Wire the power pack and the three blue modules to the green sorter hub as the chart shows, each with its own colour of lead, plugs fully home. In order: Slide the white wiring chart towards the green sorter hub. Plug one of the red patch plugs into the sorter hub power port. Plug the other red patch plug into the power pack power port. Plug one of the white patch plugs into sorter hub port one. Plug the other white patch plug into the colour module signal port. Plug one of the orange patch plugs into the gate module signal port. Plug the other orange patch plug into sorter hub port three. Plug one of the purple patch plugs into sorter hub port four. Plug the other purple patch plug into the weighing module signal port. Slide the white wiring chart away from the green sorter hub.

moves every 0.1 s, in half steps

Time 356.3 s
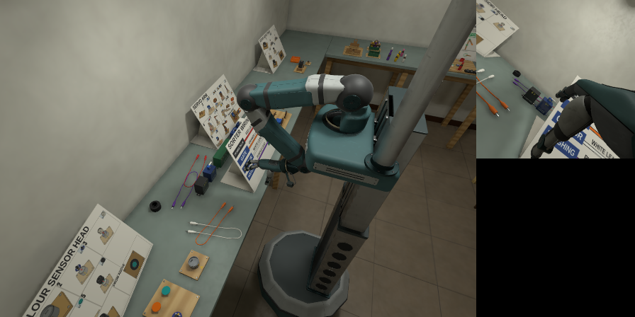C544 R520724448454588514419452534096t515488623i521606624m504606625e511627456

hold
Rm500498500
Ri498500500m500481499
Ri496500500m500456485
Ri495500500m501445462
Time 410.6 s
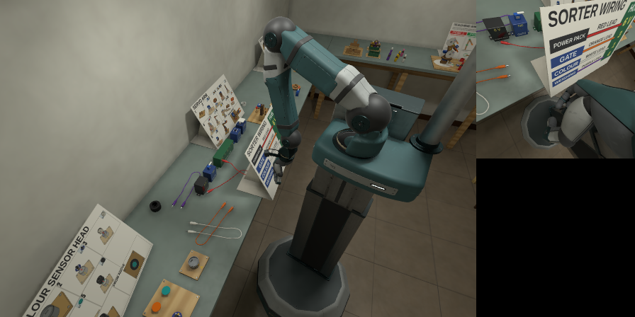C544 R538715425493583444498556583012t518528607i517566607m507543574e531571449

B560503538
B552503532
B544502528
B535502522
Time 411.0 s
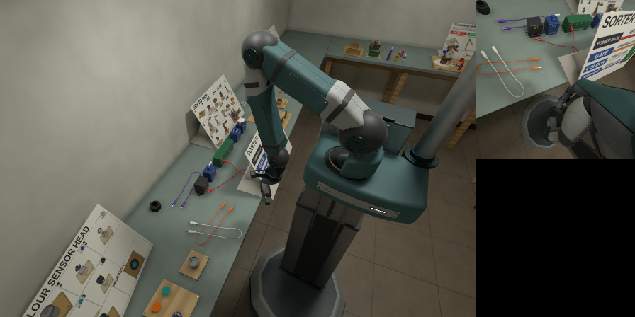C544 R525715401498583444490556583012t518528607i517566607m507543574e514571422

B525502514
B514501507
R502500504
hold
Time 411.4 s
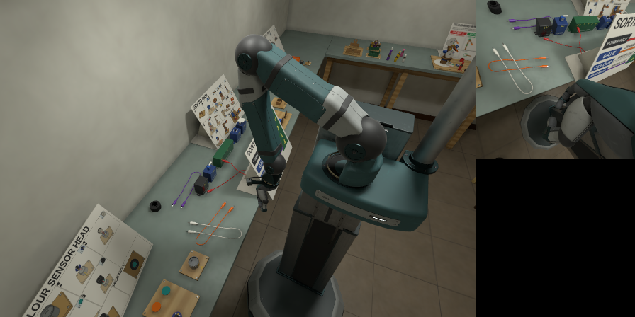C544 R523715396499583444489556582012t518528607i517566607m507543574e510571414

hold
hold
hold
hold
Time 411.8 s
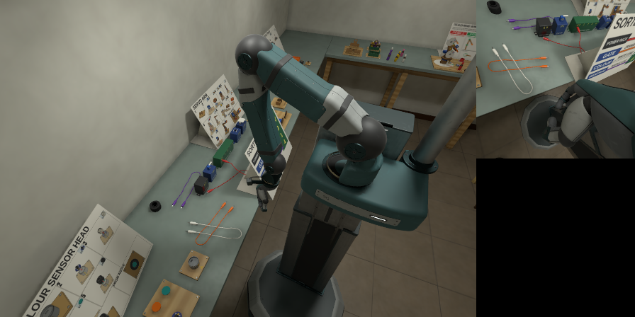C544 R523715396499583444488556582012t518528607i517566607m507543574e510571414

hold
hold
hold
B500500500
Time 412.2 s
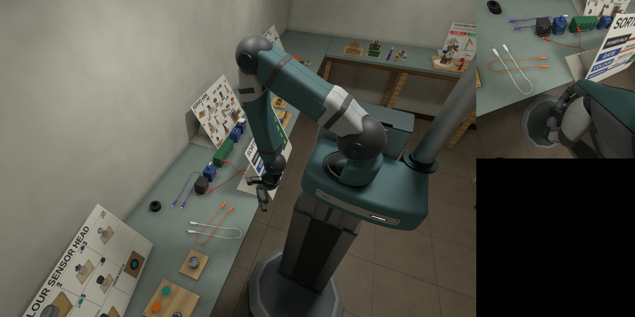C544 R523715396500583444488556582012t518528607i517566607m507543574e510571414

B503500495
B509500487
B517500475
B524499463
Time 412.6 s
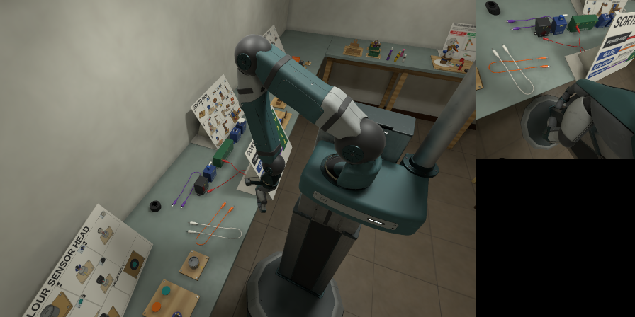C544 R521715394497583444491556583012t518528607i517566607m507543574e509571413

R498500499 B530499452
B536498444
B542497436
B547496429
